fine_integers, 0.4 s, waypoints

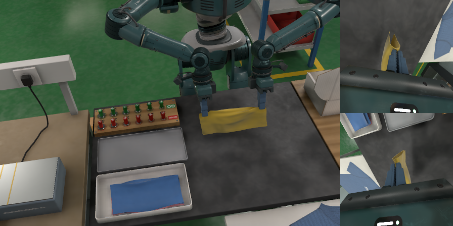R 493 -147 186, 30 0 -95, -95 1 -30, 2. L 498 63 186, 31 0 -95, 95 -2 31, 3. Base. Camera 1360 -316 1097, -70 4 -72, 13 99 -7
49296,-14674,18558,-20453,20645,-3145,233,49795,6266,18614,20698,20378,3277,291,0,0,0

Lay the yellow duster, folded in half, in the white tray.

62076,-23199,19096,-18805,18927,-5635,0,62308,-2484,19278,18878,18724,5906,0,0,-12,0
